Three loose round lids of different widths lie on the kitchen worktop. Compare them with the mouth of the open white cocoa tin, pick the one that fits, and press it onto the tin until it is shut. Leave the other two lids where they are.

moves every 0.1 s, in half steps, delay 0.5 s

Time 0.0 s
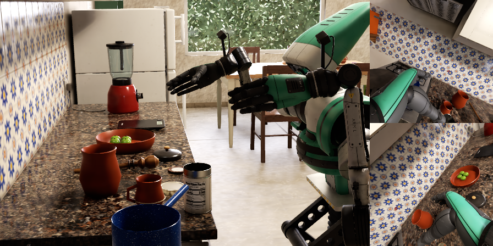C513 R493562667436531430433522571096t515488623i521606624m504606625r487607622l472604602e563590749 L536553546438544565577516562096t515512623i521394624m504394625r487393622l472396602e596619513

hold
R499506494504498499500
R499516485509496498500
R497534471518492493500
R498550459524490490500
R495560450531488488500
R496566448533486486500
R498568449533486486500
R499570451533486488500
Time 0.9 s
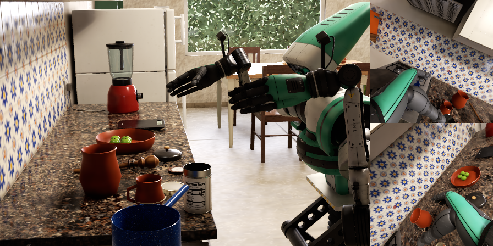C513 R492566664439537430431519570096t515488623i521606624m504606625r487607622l472604602e561591747 L536553546438544565577516562096t515512623i521394624m504394625r487393622l472396602e596619513

R497568451533486488500
R497570453533486488500
R497570453533486486500
R496572455533486486500
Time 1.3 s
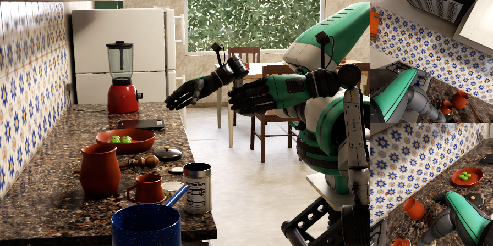C513 R492580654449557435426511567096t515488623i521606624m504606625r487607622l472604602e551593740 L536553546438544565577516562096t515512623i521394624m504394625r487393622l472396602e596619513

R494572454533486488500
R494574454533486488500e468494455
R494572456533486488500e470484456
R491568460531486488500e471476458
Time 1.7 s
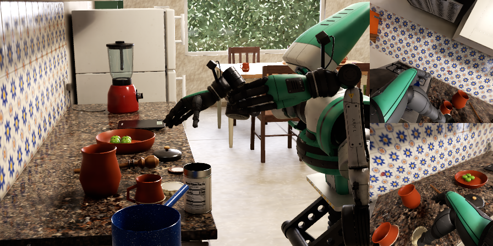C513 R492593646460573444421503562096t515488623i521606624m504606625r487607622l472604602e545595734 L536553546438544565577516562096t515512623i521394624m504394625r487393622l472396602e596619513

R492556468524490490500e477478463
R494540478518492493500
R498520487
R501508496504498499500 L502498500
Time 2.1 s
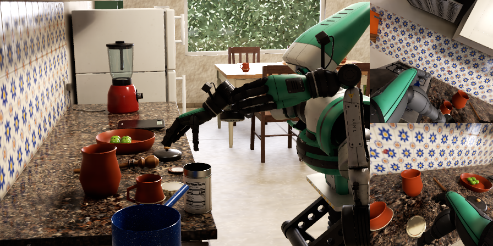C513 R491610637473589462415497552096t515488623i521606624m504606625r487607622l472604602e537595722 L536553546438544565577516562096t515512623i521394624m504394625r487393622l472396602e596619513

hold
R500498500
hold
R498500498
